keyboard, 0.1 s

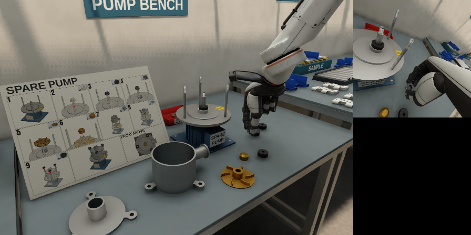R 250 352 707, 0 100 1, 12 -1 99, 19, tips 21 44 176, 34 84 178, 8 85 178, -14 60 80, -31 59 72. Base. Camera 426, -1 41 91, 100 1 0

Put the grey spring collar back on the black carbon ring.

> r23 x15
